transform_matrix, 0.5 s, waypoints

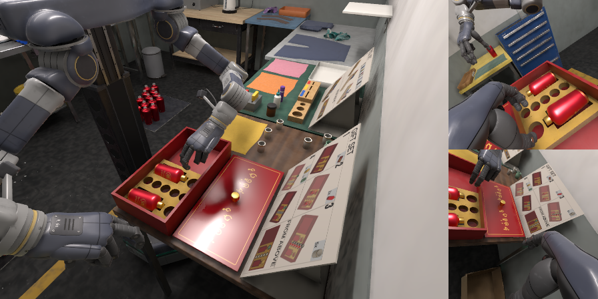R 425 -479 203, 0 0 -100, 65 76 1, 96, tips 15 -12 123, 23 106 124, 6 106 125, -10 40 66, -21 39 60. L 379 -130 118, -21 -16 -96, 14 97 -20, 46, tips 15 -16 125, 24 -77 126, 6 -78 125, -10 -40 66, -21 -39 60. Base. Camera 715 -550 631, -35 66 -66, 88 47 0
right matrix: -0.764 0.645 0.004 0.425 0.645 0.764 0.003 -0.479 -0.001 0.005 -1.000 0.203; gripper: 0.096; thumb: 0.015 -0.012 0.123; index: 0.023 0.106 0.124; middle: 0.006 0.106 0.125; ring: -0.010 0.040 0.066; little: -0.021 0.039 0.060
left matrix: -0.968 0.136 -0.209 0.379 0.172 0.971 -0.165 -0.130 0.180 -0.195 -0.964 0.118; gripper: 0.046; thumb: 0.015 -0.016 0.125; index: 0.024 -0.077 0.126; middle: 0.006 -0.078 0.125; ring: -0.010 -0.040 0.066; little: -0.021 -0.039 0.060
base: 0.000 0.000 0.000

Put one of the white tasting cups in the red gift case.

right matrix: -0.764 0.645 0.004 0.425 0.645 0.764 0.003 -0.479 -0.002 0.005 -1.000 0.203; ring: -0.010 0.040 0.067; little: -0.021 0.040 0.060
left matrix: -0.962 0.273 -0.002 0.462 0.272 0.959 -0.080 0.035 -0.020 -0.077 -0.997 0.095; gripper: 0.047; index: 0.024 -0.077 0.125
